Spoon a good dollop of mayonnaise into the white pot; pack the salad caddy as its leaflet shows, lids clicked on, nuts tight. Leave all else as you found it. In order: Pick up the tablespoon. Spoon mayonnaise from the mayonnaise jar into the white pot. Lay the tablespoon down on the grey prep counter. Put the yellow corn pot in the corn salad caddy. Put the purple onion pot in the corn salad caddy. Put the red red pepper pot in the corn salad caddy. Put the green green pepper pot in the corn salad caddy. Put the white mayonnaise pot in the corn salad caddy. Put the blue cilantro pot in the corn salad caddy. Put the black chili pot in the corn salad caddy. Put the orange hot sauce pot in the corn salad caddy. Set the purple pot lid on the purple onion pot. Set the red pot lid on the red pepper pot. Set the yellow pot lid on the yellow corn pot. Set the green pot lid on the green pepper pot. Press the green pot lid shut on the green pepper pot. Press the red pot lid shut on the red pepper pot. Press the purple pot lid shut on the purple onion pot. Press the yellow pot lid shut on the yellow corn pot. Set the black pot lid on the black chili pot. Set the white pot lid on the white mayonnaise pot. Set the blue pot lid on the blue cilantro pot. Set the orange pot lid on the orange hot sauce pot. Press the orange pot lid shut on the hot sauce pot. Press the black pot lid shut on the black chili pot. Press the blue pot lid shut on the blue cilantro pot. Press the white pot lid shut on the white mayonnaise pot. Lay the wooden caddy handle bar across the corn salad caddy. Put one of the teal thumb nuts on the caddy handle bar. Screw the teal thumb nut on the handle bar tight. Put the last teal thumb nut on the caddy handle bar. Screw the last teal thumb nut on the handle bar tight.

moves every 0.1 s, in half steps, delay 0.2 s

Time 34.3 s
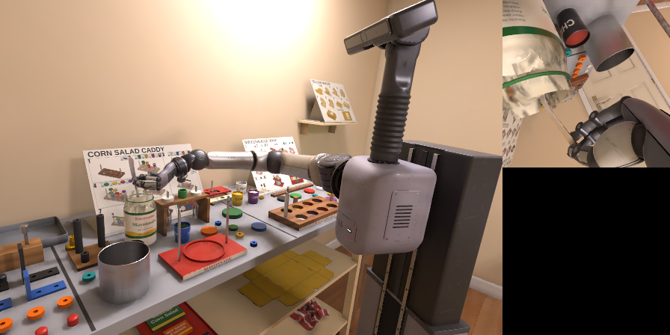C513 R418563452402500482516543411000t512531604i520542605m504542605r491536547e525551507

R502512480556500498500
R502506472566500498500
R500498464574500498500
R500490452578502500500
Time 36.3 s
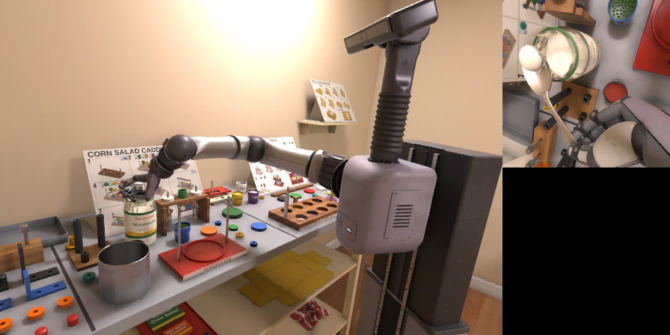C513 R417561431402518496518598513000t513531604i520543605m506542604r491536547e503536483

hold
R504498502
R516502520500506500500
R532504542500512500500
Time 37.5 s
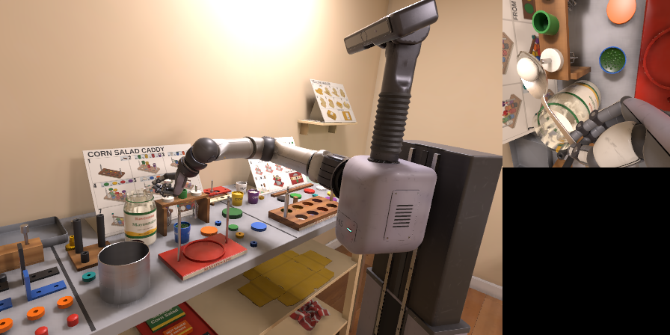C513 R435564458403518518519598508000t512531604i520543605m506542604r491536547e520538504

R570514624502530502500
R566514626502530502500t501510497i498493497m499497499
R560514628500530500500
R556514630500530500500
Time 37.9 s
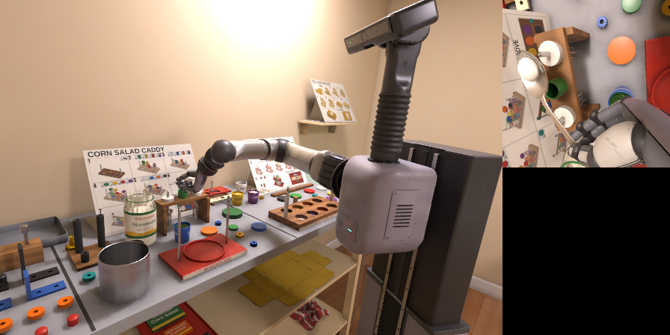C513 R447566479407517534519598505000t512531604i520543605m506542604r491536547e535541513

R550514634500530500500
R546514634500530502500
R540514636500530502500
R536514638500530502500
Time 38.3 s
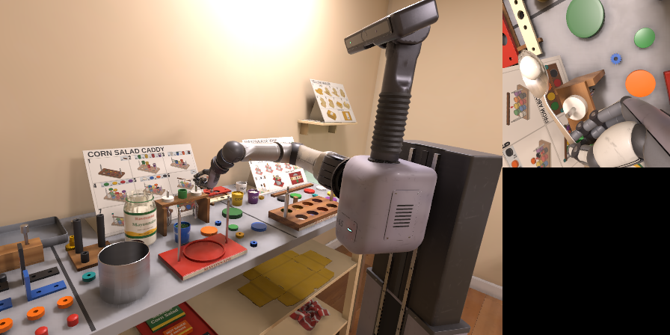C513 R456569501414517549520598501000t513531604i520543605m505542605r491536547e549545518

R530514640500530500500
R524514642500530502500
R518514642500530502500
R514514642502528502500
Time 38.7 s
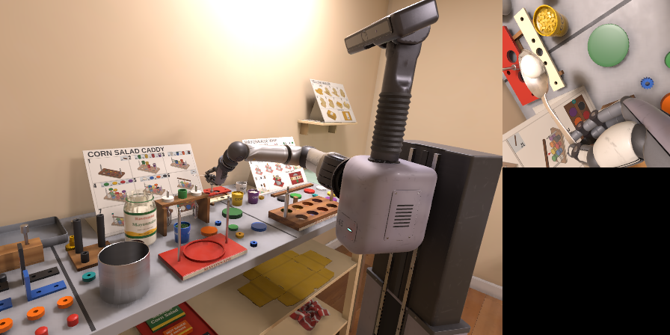C513 R463572527424516564518598497000t513531604i520543605m505542605r491536547e559547520

R512514642502528500500
R512514642500528500500
R510512642500528502500
R510512642500528502500
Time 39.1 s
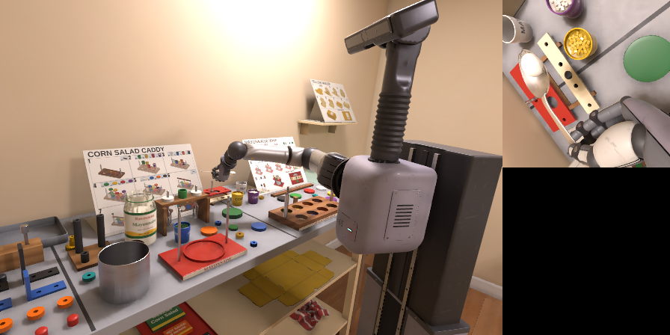C513 R465574548434515573517598495000t513531604i520543605m505542605r491536547e560548520

R510520638502528502500
R508528626502526502500
R506542590500518500500
R504550552500510500500
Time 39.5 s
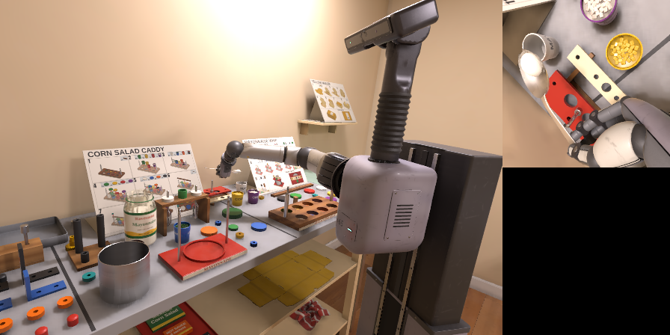C513 R467577571446515583515599492000t513531604i520543605m505542605r491536547e555547519

R502540520i498492496
hold
hold
hold
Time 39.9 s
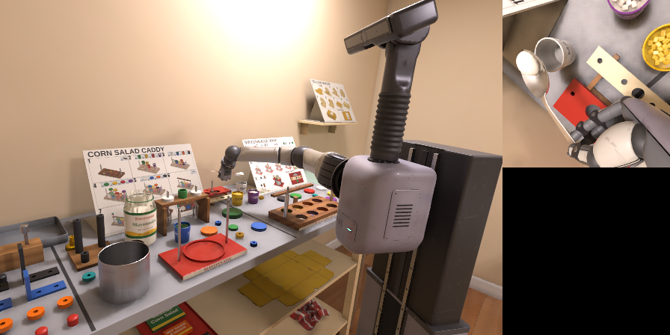C513 R468584581451515586515599491000t513531604i520543605m505542605r491536547e552547519

hold
hold
hold
hold
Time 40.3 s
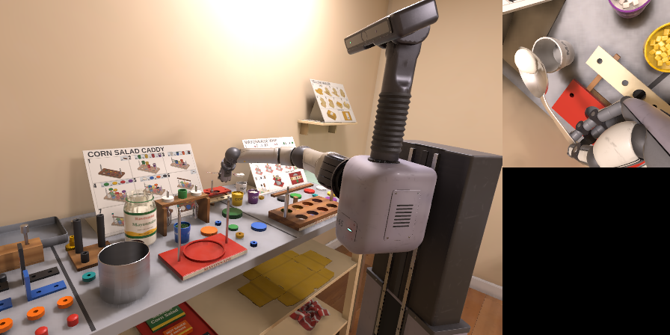C513 R468585581451515586515599491000t512531604i520543604m505542605r491536547e552547519

hold
R498498498
hold
hold
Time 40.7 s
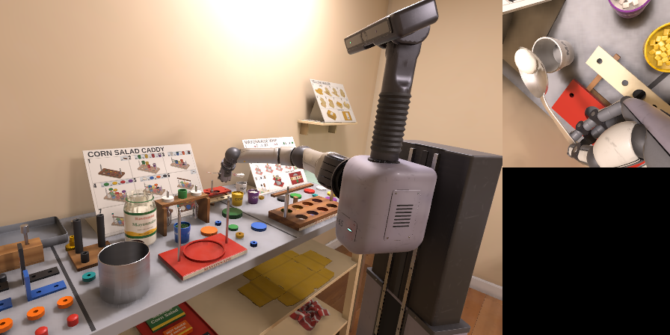C513 R468585581451515586515599491000t512531604i520543604m505542605r491536547e552547519

hold
hold
hold
hold
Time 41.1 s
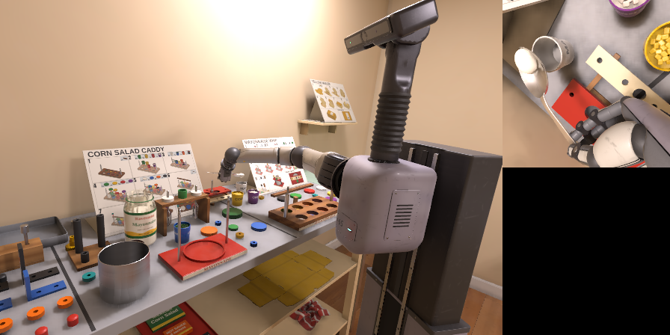C513 R467585581451515586515599491000t512531604i520543604m505542605r491536547e551547519

hold
hold
hold
hold
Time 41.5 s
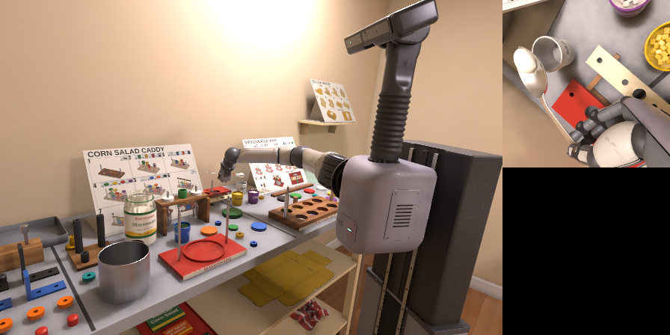C513 R467585581451515586515599491000t512531604i520543604m505542605r491536547e551547519

R504492498496502508500
R506488500492502516500
R510480502488504528500
R510474504484504536500
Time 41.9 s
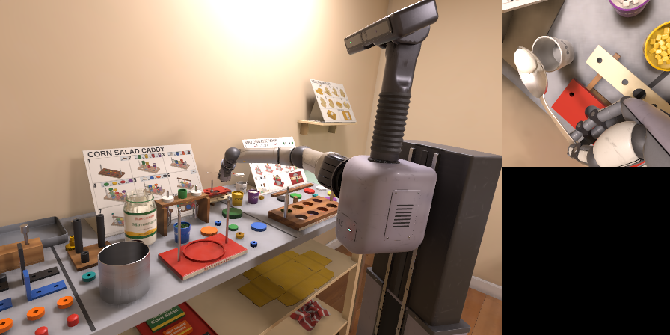C513 R468584581451515586511599489000t512531604i520543604m505542605r491536547e553547519

R512470502482506542500t502511496
R512470504480506546500
R512470504480504546500
R512470504480504546500
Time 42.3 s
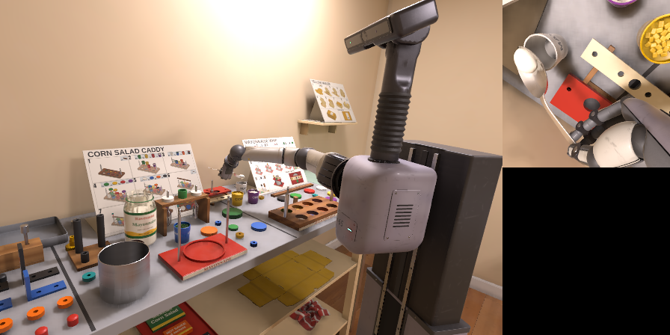C513 R469580582451512586490597480000t513531604i520543604m505542605r491536547e559549520

R514470506480504544500
R518472506480504544500
R524474510478502544500
R528474512478502544500
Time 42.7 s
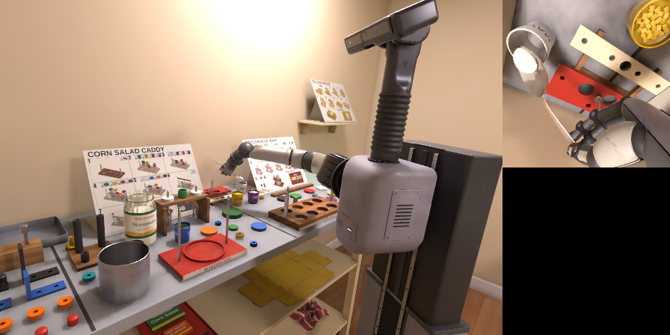C513 R471576583450510586468590471000t513531604i520543604m505542605r491536547e566552520

R532474516476500544500
R534476516476500544500
R534476518476500544500
R536478518478500544500
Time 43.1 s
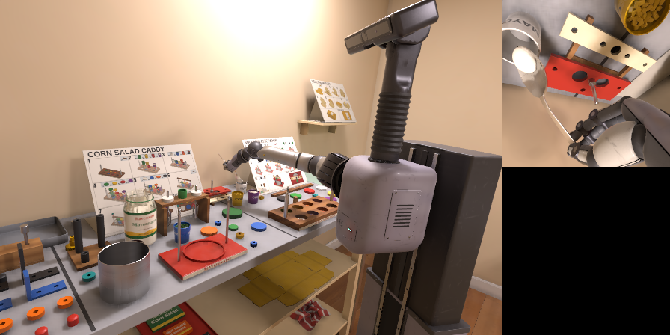C513 R475572585449509585447575461000t513531604i520543604m505542605r491536547e572557518

R536478518478500544500
R536480518476500544500
R538486518476500544500
R540490518476500544500
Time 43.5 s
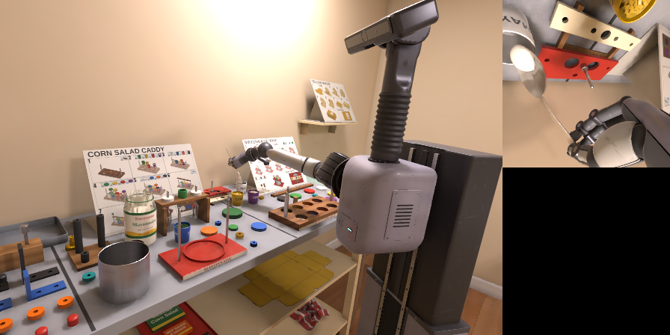C513 R481569588447507584431554452000t513531604i520543604m505542605r491536547e577563516

R540494520476500544500
R540494520478500544500
R540496520478500544500
R540496518478500542500
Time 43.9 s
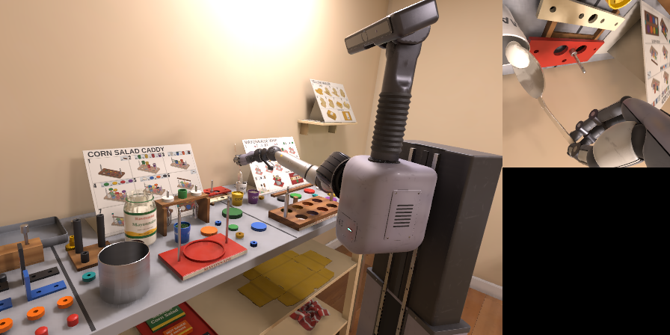C513 R488567592445505584420525446000t513531604i520542604m505542605r491536547e578572513

R534496516480500536500
R526496512484500528500
R516496506492500518500
hold
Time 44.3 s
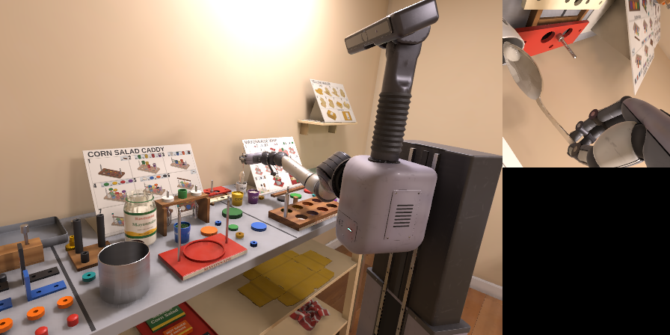C513 R494567595444502583417502444000t513531604i520542604m505543605r491536547e575578510

Rm500495497
hold
hold
R498496496500500498500
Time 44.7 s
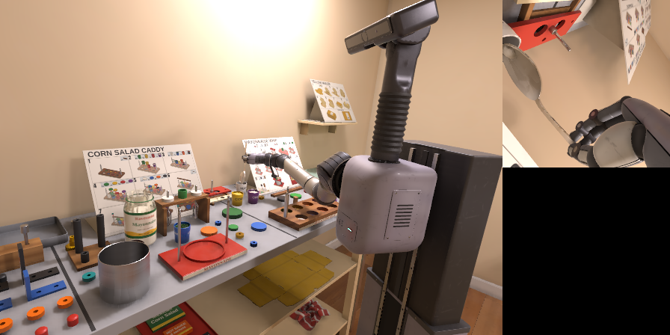C513 R495567596444501583417498444000t513531604i520542604m505542605r491536547e575579510

R492494494504500492500
R484488490508500484500
R472484484514500476500
R464480478518500468500
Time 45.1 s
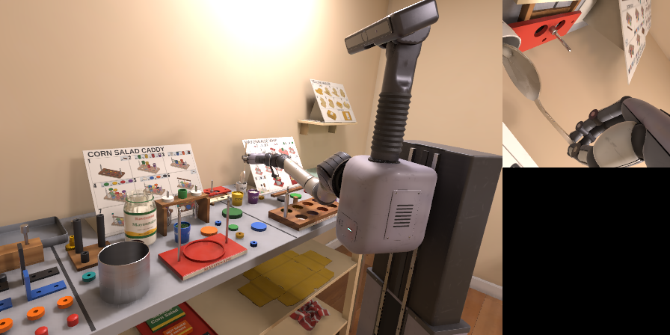C513 R495567596444502583417500444000t513531604i520542604m506542605r491536547e575578510

R458478474520500462500e516440524
R458476474522500460500
R458476474522500460500
R458478470520500464500
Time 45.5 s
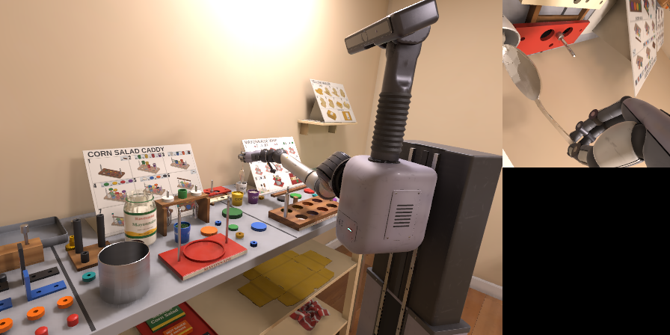C513 R490564593445504583419520445000t513531604i520542604m506542605r491536547e578570514

R454478446518496472500
R450480416514492480500
R446480390512488484500
R442480376512486486500
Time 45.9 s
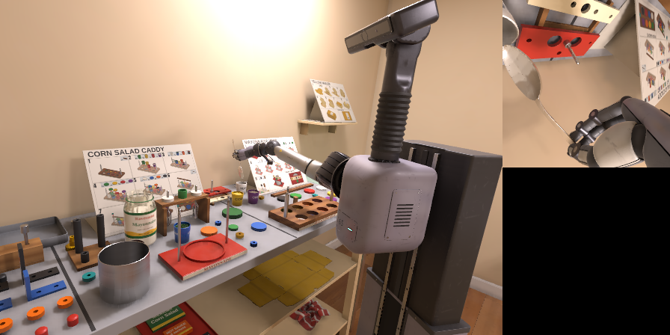C513 R483561587445505583425541448000t513531604i520542604m506542604r491536547e579562516

R438478368512486486500
R436478366514486488500
R436478366514484488500
R436480366512484488500
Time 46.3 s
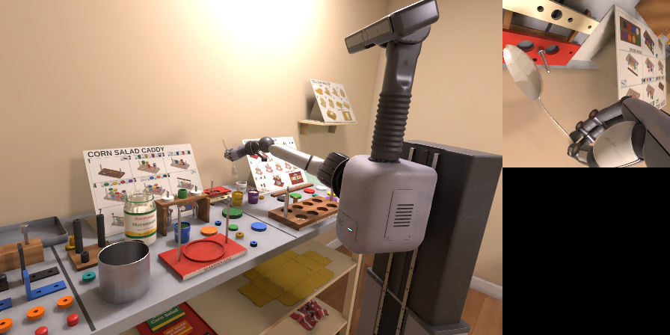C513 R473557568440504580432550446000t513531604i520542604m506542604r491536547e579559517

R438480366512484486500
R438480366512486486500
R438478366514486486500
R436478366514484486500
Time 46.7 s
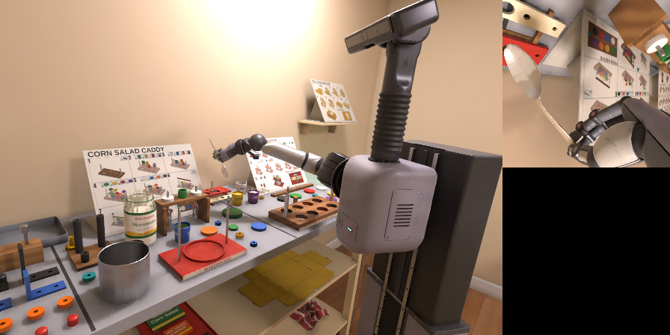C513 R461554544433503574442560444000t513531604i520542604m506542604r491536547e574556518

R436476366512484486500
R436478366512484486500
R438478366512486488500
R438478366514486488500
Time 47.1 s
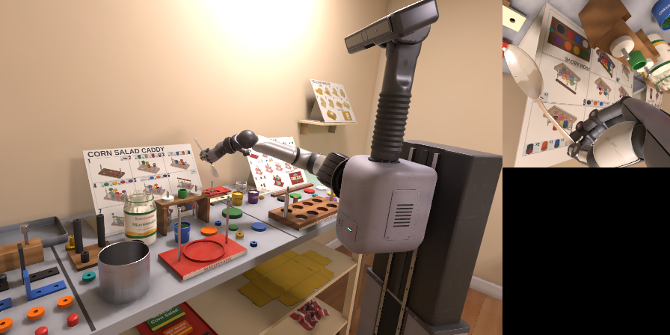C513 R452551525428504569450567444000t513531604i520542604m506542604r491536547e561551520

R438478366514486488500
R438478366514484486500
R438478366512484486500
R438478366512484486500t503511496i497494498
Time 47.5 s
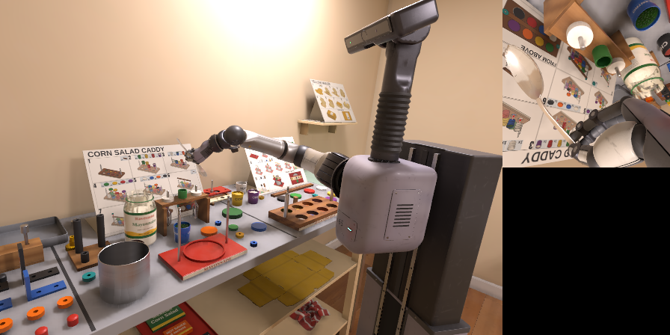C513 R441548504423504563460574446000t513531604i520542604m506542604r491536547e545543517

R438476366512484488500e392456442
R438476366514484488500e394458432
R440478368512486488500e400458424
R442480372512486488500e408458418
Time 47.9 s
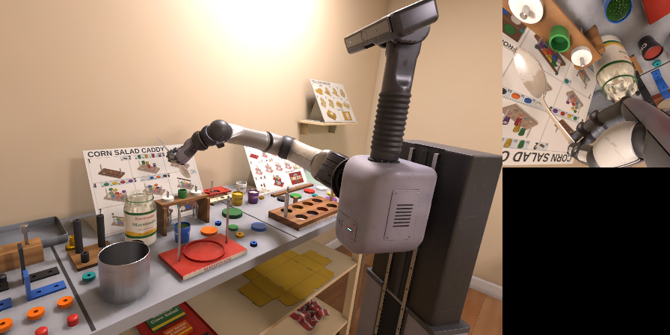C513 R431544483418506557470580448000t514531604i519544605m505541604r491536547e528535509

R452482392510488490500
R464484414508490492500
R478490448
hold
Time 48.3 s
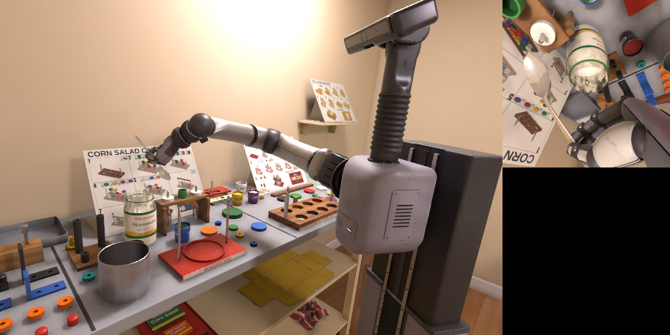C513 R421542463414508551479585452000t514531604i518544605m505541604r491536547e515529497

R498496492502498500500t501510497m499497499
hold
hold
hold
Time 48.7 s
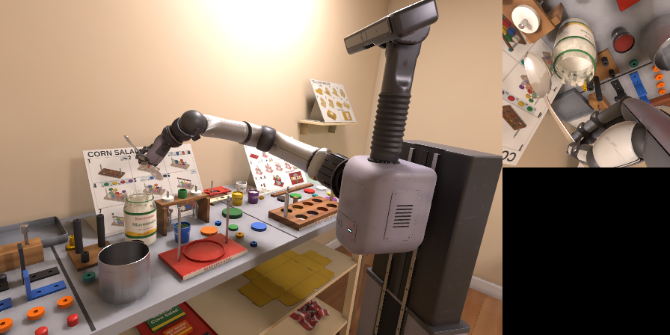C513 R419541459414509550482586453000t514531604i518544605m505541604r491536547e513528495

Rt500511496
hold
R504498500
hold
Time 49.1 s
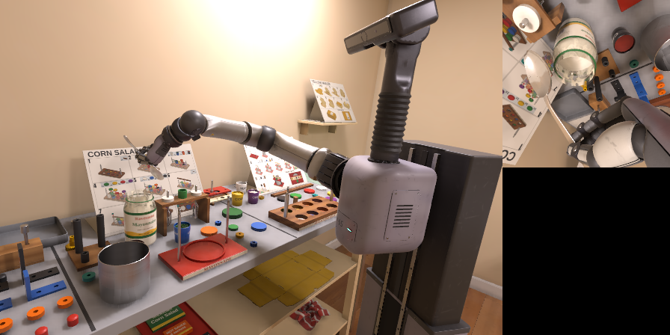C513 R419541459413509549482586453000t513531604i518544605m504541604r491536547e513528495

hold
hold
hold
hold
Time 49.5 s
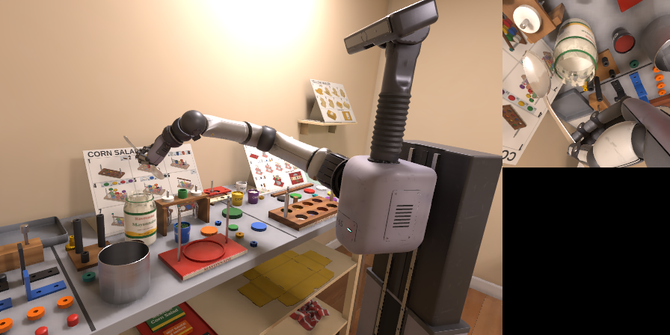C513 R419541459413509549482586453000t513531604i518544605m504541604r491536547e513528495

hold
hold
hold
hold
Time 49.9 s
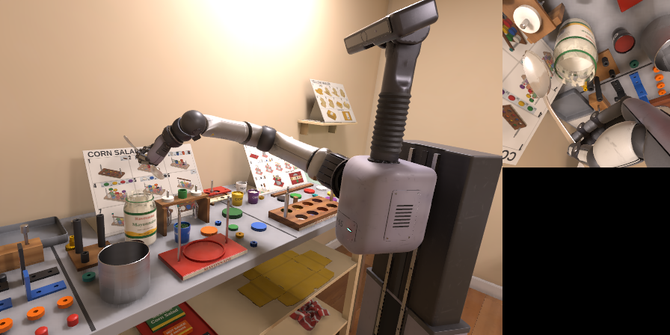C513 R419541459413509549482586453000t513531604i518544605m504541604r491536547e513528495

Rt499510496
hold
hold
hold
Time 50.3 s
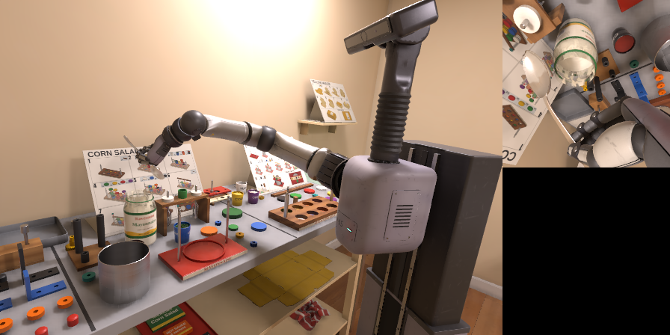C513 R419541459413509549482586453000t512531604i518543605m504541604r491536547e513528495

hold
hold
hold
hold
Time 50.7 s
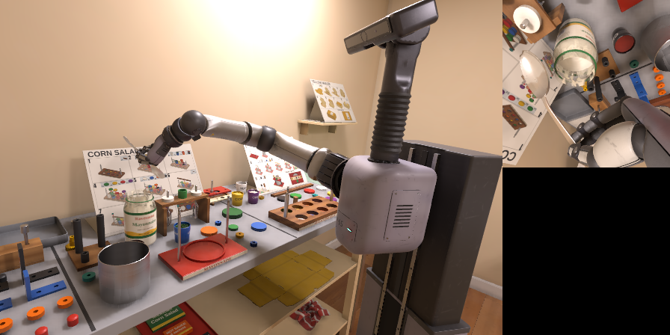C513 R419541459413509549482586453000t512531604i518543605m504541604r491536547e513528495

R500496494500502500500
R490492478494504504500
R474486456486506508500
R458482434478508514500
